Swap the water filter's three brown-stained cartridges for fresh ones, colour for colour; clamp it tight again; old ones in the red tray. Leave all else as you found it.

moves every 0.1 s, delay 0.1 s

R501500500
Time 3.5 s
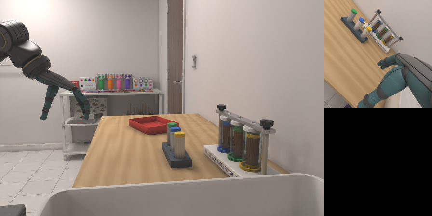C509 R440528410500600500598500518081t513490603i520589604m505590605e354522430

hold
Ri501500500
Rm501500500
Ri502500500m502500500
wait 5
R500499500
R500496500e500496500
R500491499e500491500
R501486499e500485500
R501481500e500480500
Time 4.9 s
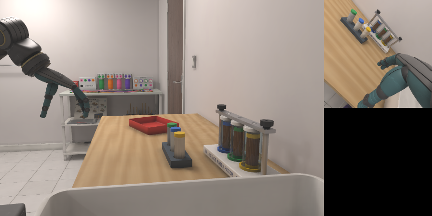C509 R440526410500600500598500518081t513490603i520589604m505590605e354521430

R501476500e501477500
R501472500e503475500
R501469500e504475500
R501470500e503475500
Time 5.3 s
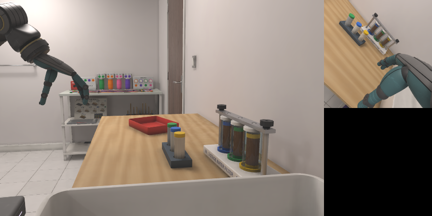C509 R440517410500600500598500518081t513490603i520589604m505590605e355513430

R501472500e501475500
R500474500e500474500
R500475500e500474500
R500476499e499475500
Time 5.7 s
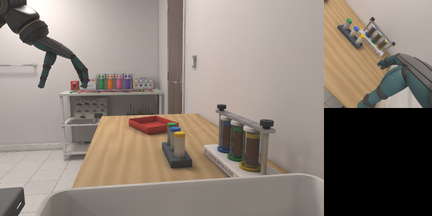C509 R440507410500600500598500518081t513490603i520589604m505590605e355504430

R501475499e500475500
R501475500e500475500
R501476500e500475500
R501475500e501475500
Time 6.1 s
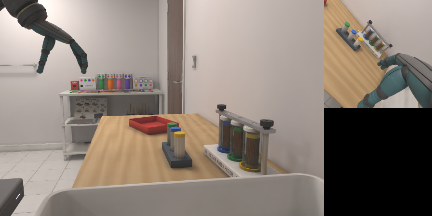C509 R440498410500600500598500518081t513490603i520589604m505590605e355496430

R501475500e500475500
R501475500e500475500
R501476500e499475500
R500474499e500475500
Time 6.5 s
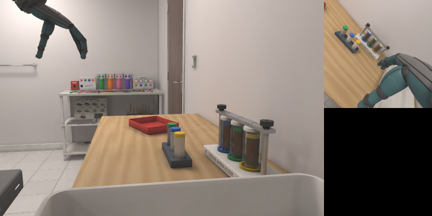C509 R440490410500600500598500518081t513490603i520589604m505590605e355487430

R500475499e500475500
R501476499e500475500
R501475500e500475500
R501474500e500475500
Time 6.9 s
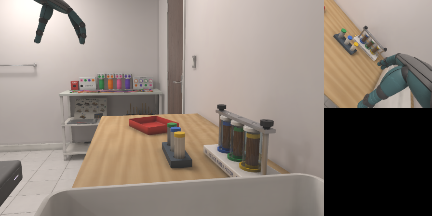C509 R440481410500600500598500518081t513490603i520589604m505590605e355478430

R501475500e499475500
R501475500e500475500
R501475500e500475500
R501474500e500475500
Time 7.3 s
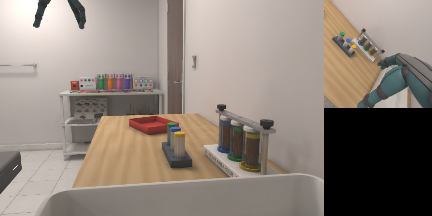C509 R440472410500600500598500518081t513490603i520589604m505590605e355469430

R501475500e500474500
R500475500e499474500
R500475499e499474500
R500475500e499474500
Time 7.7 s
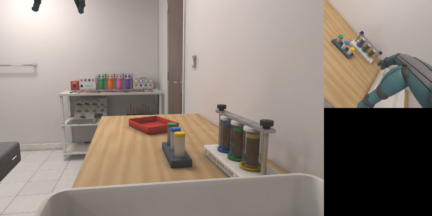C509 R440463410500600500598500518081t513490603i520589604m505590605e355460430

R501477500e498474500
R501481500e495475499
R501486499e496481499
R501492499e498488500
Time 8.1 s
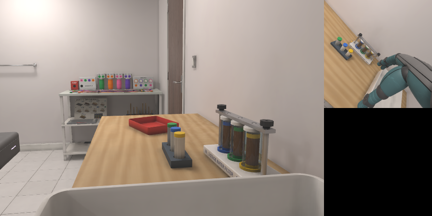C509 R440456410500600500598500518081t513490603i520589604m505590605e355451430

hold
hold
hold
hold
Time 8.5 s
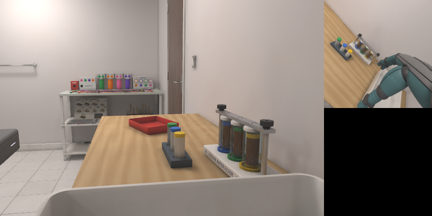C509 R440454410500600500598500518081t513490603i520589604m505590605e354448430

B502502500
B509507500
B520515500
B531523500
B539530500
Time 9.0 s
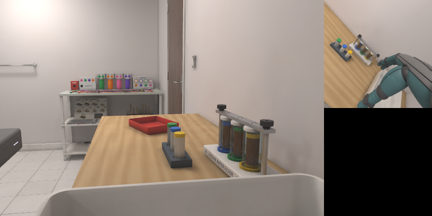C509 R442454412501600500598499518081t513490603i520589604m505590605e357448433

B546535500
B550538500
B551539500
B549538500
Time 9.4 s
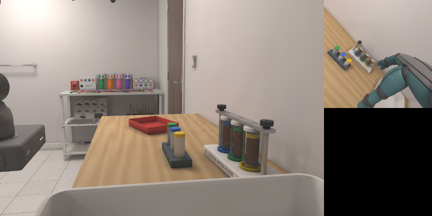C509 R458454430500600500598500518081t513490603i520589604m505590605e373448450

R500499500 B546535500
B539530501
B531523501
B520515500
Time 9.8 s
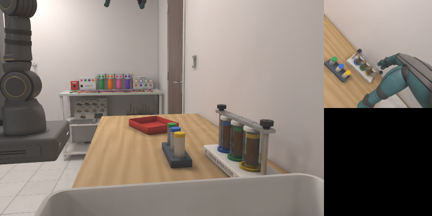C509 R475454449500600500598500518081t513490603i520589604m505590605e389448468

B510507499
B506498500
B512488500
B523479500
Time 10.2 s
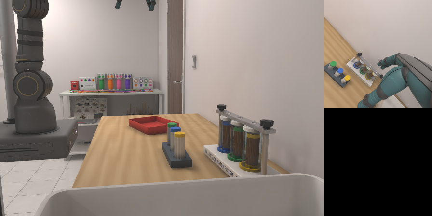C509 R480454453500600500598500518081t513490603i520589604m505590605e394448473

B533471500
B540465500
B545460500
B548458500
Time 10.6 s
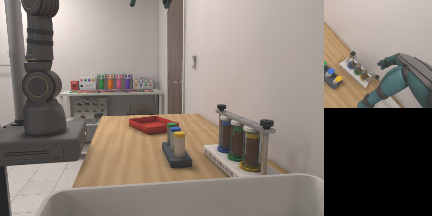C509 R494454444500600500598500518081t513490603i520589604m505590605e409448464

B549457500
B547459500
B543462500
B537468500
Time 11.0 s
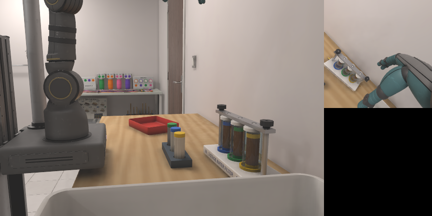C509 R517454430500600500598500518081t513490603i520589604m505590605e431448450

B529475500
B519484500
hold
hold
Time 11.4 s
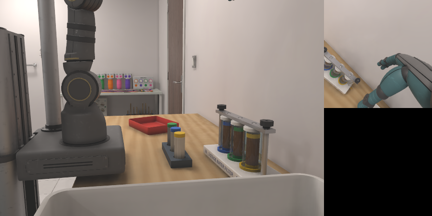C509 R532455421500600500598500518081t513490603i520589604m505590605e446448442

hold
hold
hold
hold
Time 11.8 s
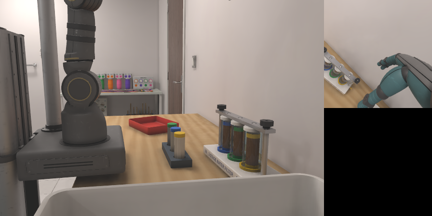C509 R531454422500600500598500518081t513490603i520589604m505590605e446448442

hold
hold
R503502500500502501500
R507508499501506503500
R514517498502512506500
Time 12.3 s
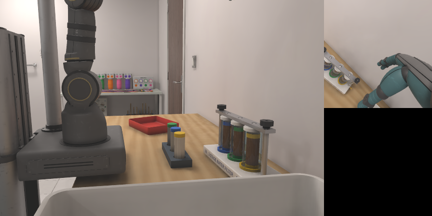C509 R532455422500600500599500517081t513490603i520589604m505590605e446448442

R522528497504520509500
R529539496504528511500
R535549496503535512500
R538557495501540511500
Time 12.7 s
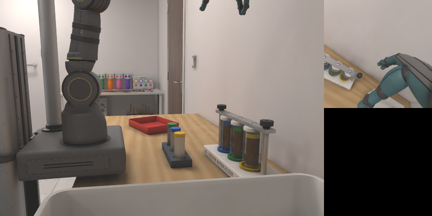C509 R539465421489599506599511491081t513490603i520589604m505590605e451449443

R540563494499543509500
R540566493496543506500
R538568493493543503500
R535567494491540499500e533514510
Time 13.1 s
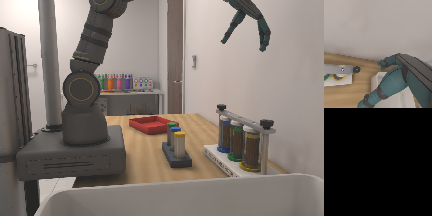C509 R553487419483598512580521444081t513490603i520589604m505590605e462451445

R531564495490536496500e530515509
R527559495490531493500e527515508
R523552497491525492500e524514510
R519543498492520492500e520513509
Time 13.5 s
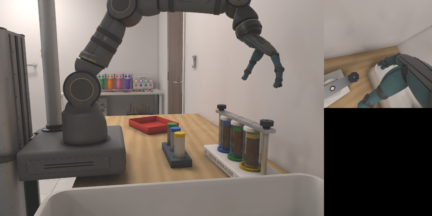C509 R563509417491599506550510414081t513490603i520589604m505590605e474457449

R514533499494514493500e515510507
R509522499496509495500
R504511500498505497500
hold
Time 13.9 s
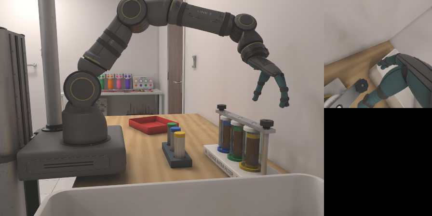C509 R568520416499600500536501407081t513490603i520589604m505590605e480461451

hold
R500500499
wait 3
R500505499t500503501i500494501m500497500
R499512498t500508501i500489501m500491500
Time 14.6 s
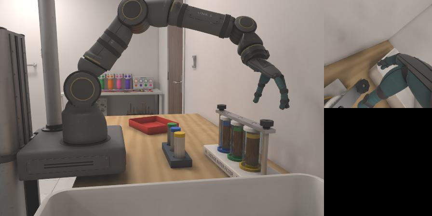C509 R568521416500600500534500406081t513490603i520589604m505590605e480461452

R498523498t500511501i500486501m500488500
R498531497t500512500i500488500m500488500
R498530498t500511500i500489500m500488500
R499523499t500511500i500497500m500489500
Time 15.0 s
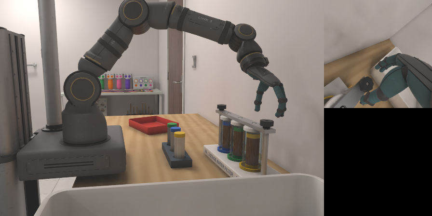C509 R568527416500600500534500406062t513501605i520574606m505578605e481462452

R500513500t500506500i500496500m500495500
Rt500504500m500496500
Rt500504500
Rt501514498i500493499m500492498
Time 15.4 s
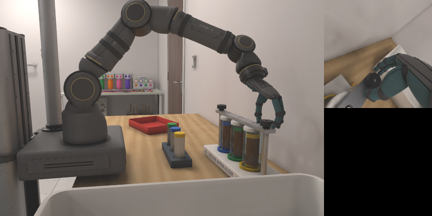C509 R568534416500600500534500406045t513510605i520568606m505568605e483463453

Rt500502500i500498500m500498500
Rt500499500i500498500m500498500
Ri500495500m500496501
Ri500495500
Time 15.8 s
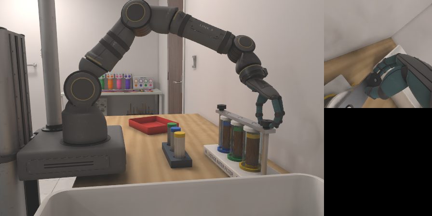C509 R568534416500600500534500406036t513515604i520564605m505564605e483463453

Ri500495500m500495500
Ri500495500m500495500
Rt500504500i500499500m500499500
Rt501512498i499496498m500496498
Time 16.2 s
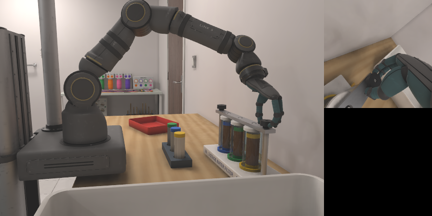C509 R568534415500600500534500406031t513514604i520558606m505558606e483463453

Rt501521495i499491497m500492496
Rt502525493i499488496m500489495
R500499499500499500500
R500499499500497500500t502524493i498487497m499488496
R500499499500495500500
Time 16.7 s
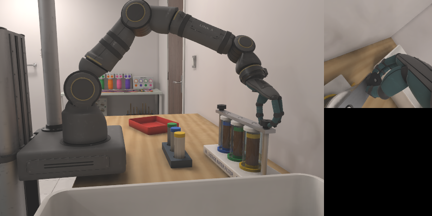C509 R568534416500600500535500406027t513518604i520557605m506557604e483463453

R500499499500493500500
R500499500500487500500
R500499500500481500500
R500499500500473500500
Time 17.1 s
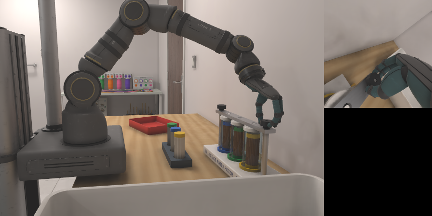C509 R568534416500600500542500409026t514517604i520556605m504556605e481462452

R500500500500465500500
R500500500501456500500
R500500500501449500500
R500500500501445500500
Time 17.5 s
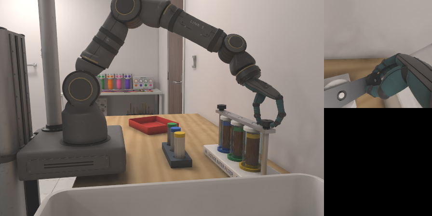C509 R568534416499600500574500433026t514518604i520557605m504556605e476458447

R500500500500443500500
R500500500500441500500
R500500500501438499500
R500499500502436499500t500524493
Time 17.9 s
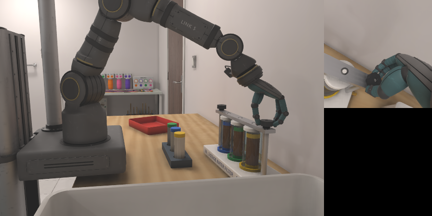C509 R568534416499600499600501494026t514518604i520557605m504556605e471457431

R500499500502434499500
R500499500502434499500
R500499500501434500500
R500499499501444500500
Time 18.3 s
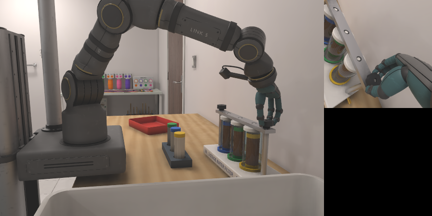C509 R568533416500600499575501566026t514518604i520556605m504556605e476468413

R499500499501465500500
Rt498525492
R500500499500496501500
hold
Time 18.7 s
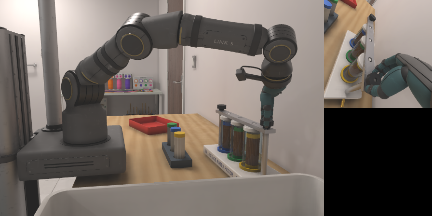C509 R568533416501600500535500594026t514518604i520557605m504556605e486481410

hold
hold
R500500500500500500500
hold
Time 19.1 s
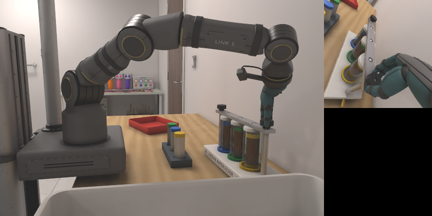C509 R568533416500600500534500594026t513518604i520557605m504557605e486481410

hold
hold
R500500500500500500500
hold
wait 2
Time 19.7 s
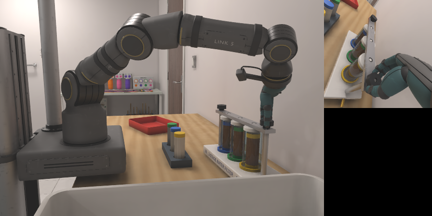C509 R568534416501600500534500594026t513518604i520557605m504557605e486481410

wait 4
R501499500500502500500t499521494i499489496m500490496
R501499499500505501500t499509498i499495499m500496499
R501499499500513501500t500499500i500501500m500501500
R501499499500523501500t500499500i500501500m500501500
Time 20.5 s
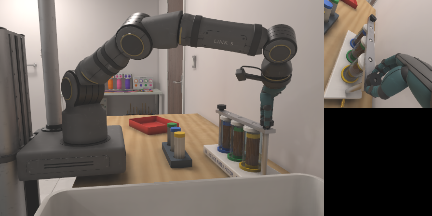C509 R568533416501600500536500593027t513518604i520557605m504557605e485480410

R501499499500537500500t500499500i500502500m500501500
R501500500500549500500t500498500i499502500m500502500
R500500500500557500500t501496500i499505500m500505500
R500500500500560500500i500505500
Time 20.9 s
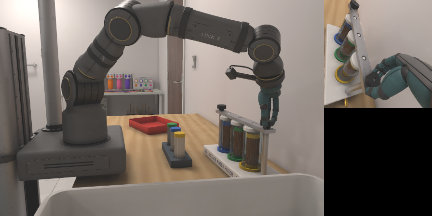C509 R568533416500600500568500573032t512515604i520560606m504559605e478471412

R500500499500561500500t500499500m501503500
R500500499499560500500t500502500i500501500
R500499499499558499500
R501498500499557499500
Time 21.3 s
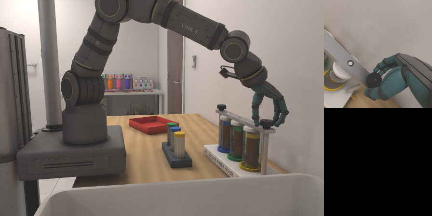C509 R568534416498600500600502509038t513513604i520564606m505563606e471458427

R501498500500557499500
R502498499499558499500
R502498499498560500500
R501498499498561500500
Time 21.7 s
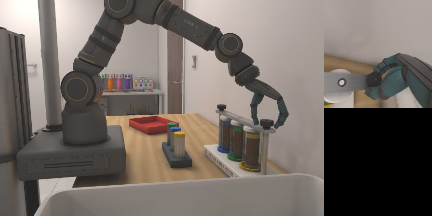C509 R567534416499600502582502443037t513514604i520564606m505564606e474457444

R501498499498561500500
R500499499498561501500
R500500500498561501500
R500501501499559501500
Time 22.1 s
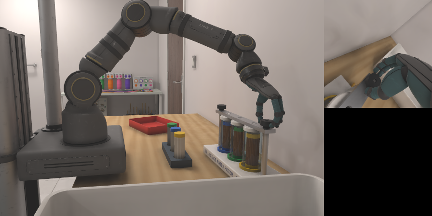C509 R568533415501600501523501403037t513514604i520564606m505564606e485465454

R500501502499544501500
R499501501500524501500
hold
R499500500
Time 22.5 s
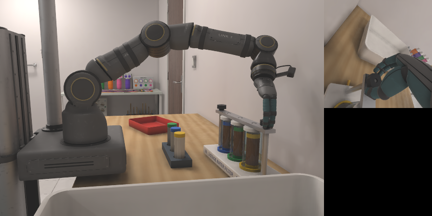C509 R568533416500600500467500405037t513514604i520564606m505564606e496479454

hold
Rt500502500i500497500m500498500
R500500500500499500500t500505500i500494500m500494500
R500499500500498500500t500505500i500494500
